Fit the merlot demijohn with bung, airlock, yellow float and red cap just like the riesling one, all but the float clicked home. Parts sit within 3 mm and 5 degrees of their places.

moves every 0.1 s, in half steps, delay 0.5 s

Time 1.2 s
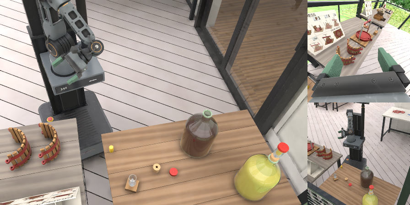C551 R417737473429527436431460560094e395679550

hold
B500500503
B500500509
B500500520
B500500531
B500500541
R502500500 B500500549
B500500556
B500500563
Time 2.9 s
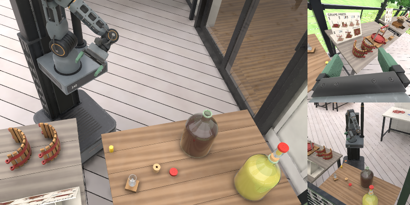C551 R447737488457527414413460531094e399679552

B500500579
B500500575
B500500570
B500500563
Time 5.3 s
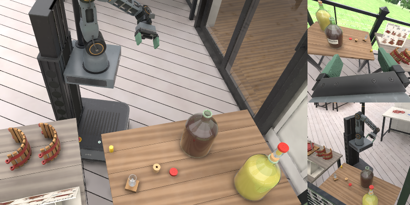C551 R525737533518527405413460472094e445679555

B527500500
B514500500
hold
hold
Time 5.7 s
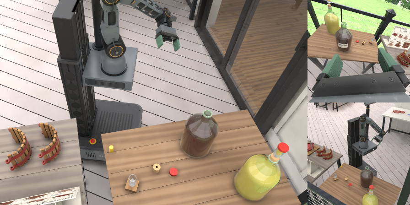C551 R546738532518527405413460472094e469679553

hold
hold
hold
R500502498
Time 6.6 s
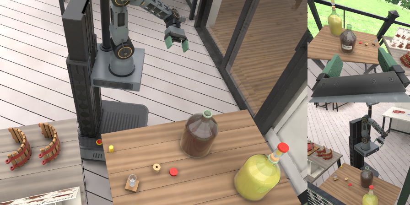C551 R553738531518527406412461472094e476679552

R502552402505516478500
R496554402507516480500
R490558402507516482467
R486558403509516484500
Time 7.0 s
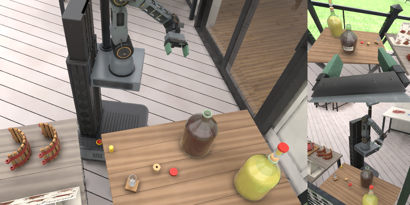C551 R554744520518529406407473474094e477679553

R486560403509516486500
R486558403510516488500
R486560403512514490500
R488556401512512492500
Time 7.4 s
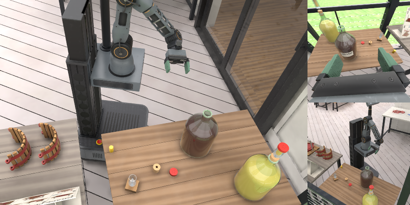C551 R553757497510532406402489486094e488680553

R490556400512512492500
R492554400512510494500
R492550400512508496500
R490548398510506498500
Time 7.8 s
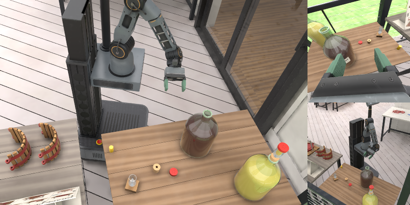C551 R550768479503538408400497495068e499682546

R490546398508504498500
R486546397508502498500
R482546397508502500500
R476548399506502500500
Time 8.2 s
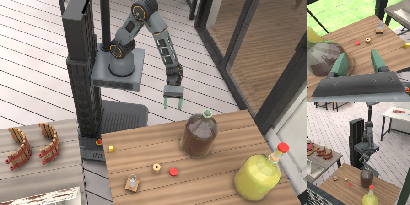C551 R548780455497547412400501504061e508688533

R472550401506502500500
R465554407506502500500
R461556412506502500500
R463556427
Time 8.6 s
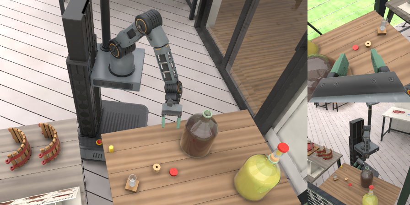C551 R545789437496552415400501506061e512696518

R468552443502500500500
R479542465
R491528480
R496514492
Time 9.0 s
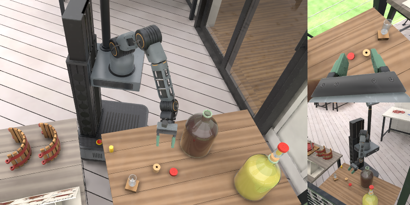C551 R537802415494556418400501508061e512706504

hold
hold
hold
hold
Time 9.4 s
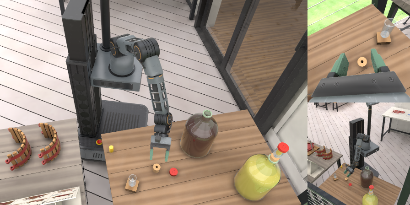C551 R533810409494557418400501508061e511714496

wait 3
R500516496
R500532494
R498550492502500502500
R498556494502500502488
R500554496500500500500
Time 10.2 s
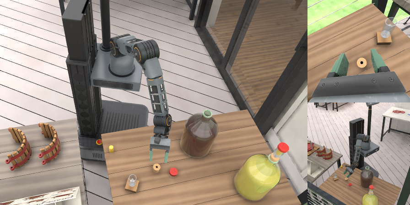C551 R533810408494557418400501508061e511715496

R500544498
R500530500
R500520502
hold
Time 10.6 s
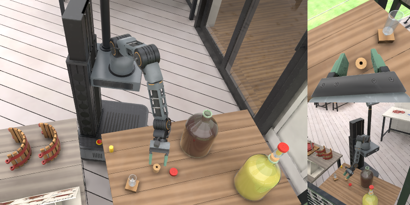C551 R533821407493558418400500508061e513722492

hold
hold
R500500500500500500460
R500500500500500500460
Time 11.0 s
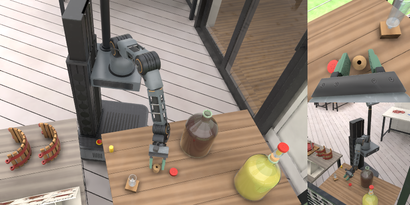C551 R533827407493557418400500508049e514727490

R500500500500500500460
R500500500500500500460
R500500500500500500462
hold
hold
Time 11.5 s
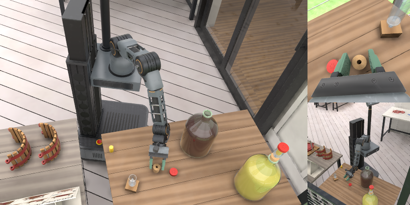C551 R533827407493557418400500508047e514727490

hold
R502484500
R504462502500498500500
R514434513502496500500
R525416527502494500500
R536410543502490500500
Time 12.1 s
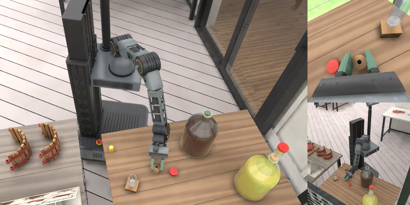C551 R533827407493557418400500508035e514727490

R542414556504486502500
R546420564504484502500
R547422570504484500500
R547424572504484500500
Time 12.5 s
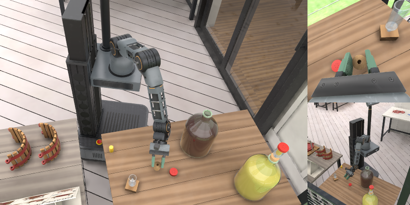C551 R535817409495558418400500506035e513718495

R547424574502484502500
R547426572500484502500
R549426572500484502500
R551424572500484500500
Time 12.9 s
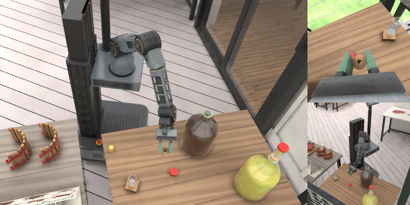C551 R544799421503559419400499496035e512702508

R553424570500484500500
R558426566500482500500
R564428564498480500500
R568426561498478498500
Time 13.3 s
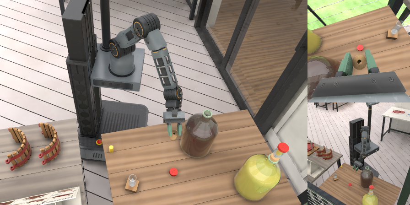C551 R554783436511560421401498485035e508692522

R568428555498478496500
R565434540498482496500
R557444524498484496500
R540462503500490498500
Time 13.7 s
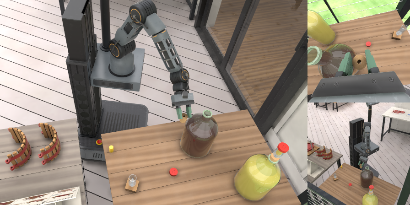C551 R565768450521559422404498472035e503685534

R524478489500494498500
R512490488
hold
hold
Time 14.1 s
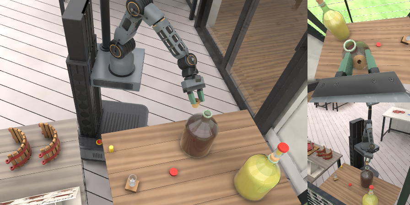C551 R579753460533557425409499459035e500683540

hold
hold
hold
hold
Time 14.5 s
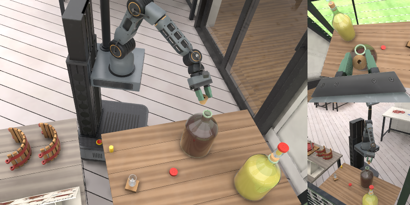C551 R583749459537557427410500456035e501684539

R507502484
R515504469
R522508455
R524510453
R518514459
R513520470
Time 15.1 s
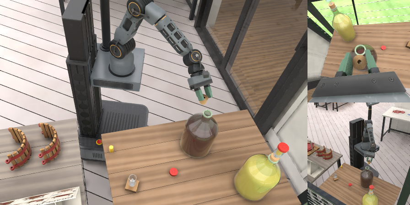C551 R584749458537557426410500456035e502684539

R507520486
R502522496
R500522500
R500522500
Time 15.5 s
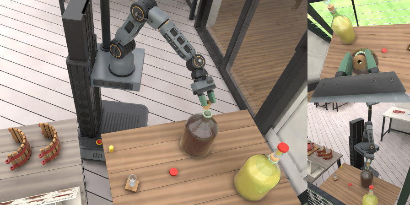C551 R588752449536557427410500456035e508688533

R500520500
R500516500
hold
hold
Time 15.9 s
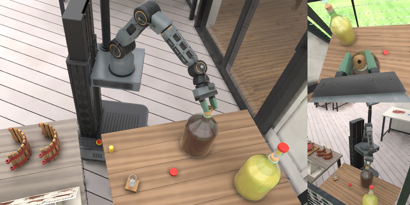C551 R589756447537557426410501456035e510689530

R500514500502500502500
R500520500504500502500
R500526498506500504500
R500532498
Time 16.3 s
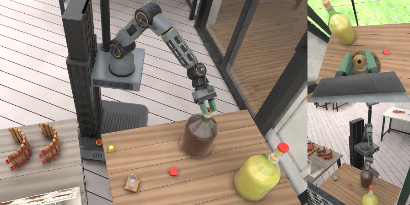C551 R589759447537557426410501456035e511690530

hold
hold
hold
hold
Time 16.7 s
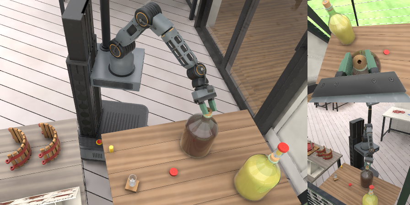C551 R589759447537557427410501456035e511690529

R500516498502502502500
R498508500500502500500
R498502500
R498498500500500500500
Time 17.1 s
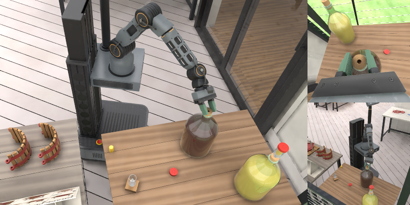C551 R589760447537558427411500455035e512690529

R498496500
hold
hold
R498498500500500500512
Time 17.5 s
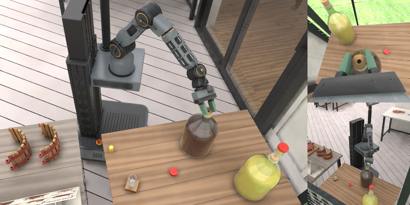C551 R589760447536557427410500456035e511690529

R498498500500500500526
hold
R500500500
hold
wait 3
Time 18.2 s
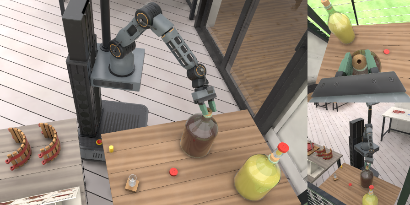C551 R589759447537557427410500456042e511690530

hold
R489496514
R477492527500502500500
R445490528500508500500
R415494515500514500500
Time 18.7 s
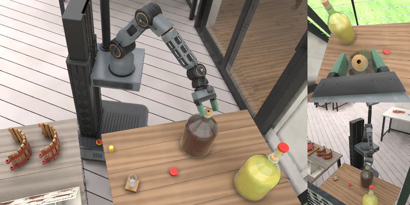C551 R589760447537557427410500456061e511690529

R398504488502518500500
R395514462502520502500
R400524440502522502500
R407530430502524502500
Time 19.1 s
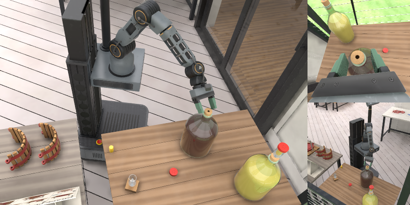C551 R581758451534557425409500459061e507687533

R417538427502524502500
R425544421502524502500
R429548417500524502500
R431550417500522502500
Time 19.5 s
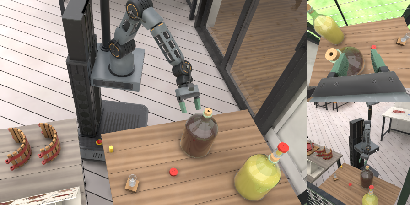C551 R562760445524558422404500471061e500685534

R431552417500522502500
R429550417498524500500
R427548419498524500500
R425546421498522500500
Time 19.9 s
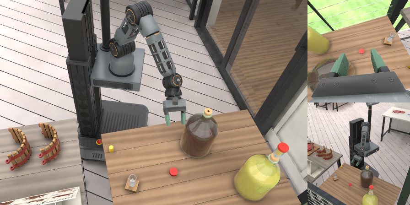C551 R546769428510559420401500487061e501688524

R423544423496522500500
R421544425496522500500
R421548429496522500500
R422552435496520500500
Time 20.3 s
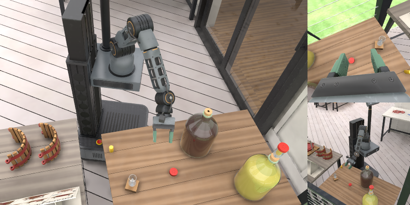C551 R531779411497559419400499504061e502696510

R434554446498516500500
R450552458498512500500
R469544473498508500500
R485532485
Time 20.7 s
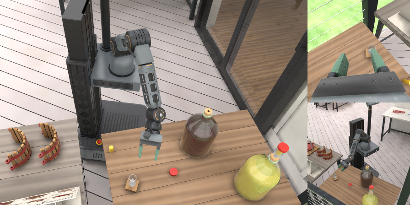C551 R515789396484557420402500519061e500706498

R496516494
hold
hold
hold
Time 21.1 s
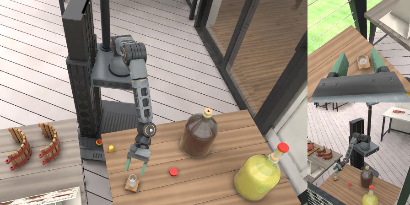C551 R504800387477557421404500528061e498717489

hold
hold
hold
R500512498
R498524494
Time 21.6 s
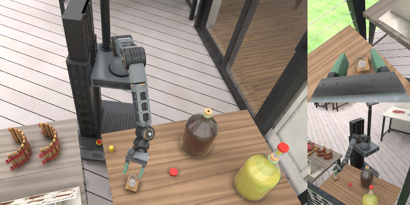C551 R503802386476556421404500529061e498719488

R498540492
R498548492
R500550494
R500548496500500500488
R500542498
R500534500
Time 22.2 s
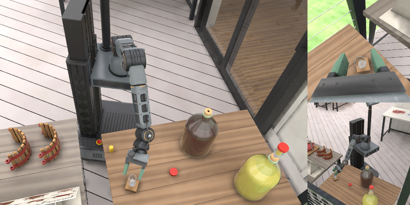C551 R503808385476556421404500529061e498722486

R500522500
R500514500
hold
hold
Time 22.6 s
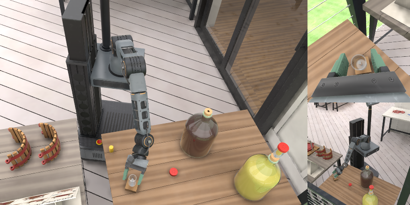C551 R503817384476556421404500529061e499730483

hold
R500500500500500500460
R500500500500500500460
R500500500500500500460
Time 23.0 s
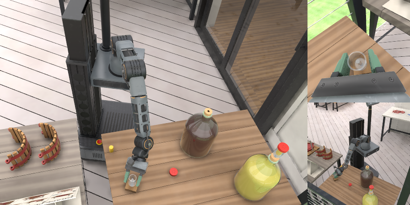C551 R503820384476556421404500529049e499732482

hold
hold
hold
R500484500
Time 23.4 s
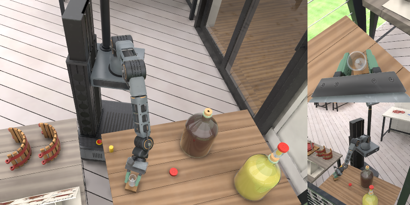C551 R503820384476556421404500529036e499732482

R500464500
R502434502
R508414508500498500500
R531412527500494502500
R552422546500490502500
R564434560502488502500
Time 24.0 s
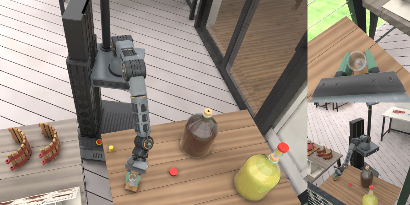C551 R503817384476556421404500529035e499730483

R566442566502486500500
R570446567502484500500
R576446563502484500500
R580444559502484500500
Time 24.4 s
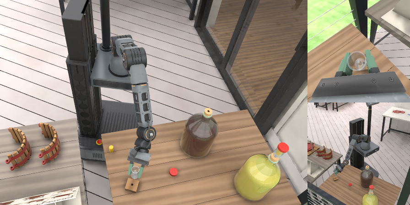C551 R510798390480556419403499523035e500716491

R580442555500484500500
R580442555500484500500
R580442557500482502500
R578444557500482502500
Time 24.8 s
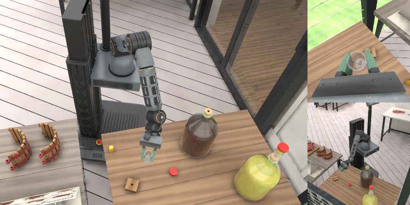C551 R525786404489557418401499513035e503703502

R576444559500482500500
R576444563500480500500
R574444567500480500500
R571446569500480500500
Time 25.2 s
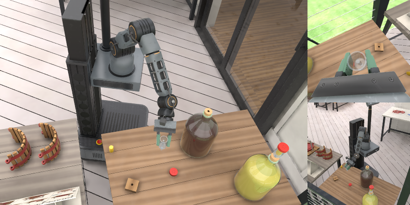C551 R540775415497557418400498502035e505695513

R569446571500480498500
R565446572500478498500
R563446576500478498500
R561448578502478500500
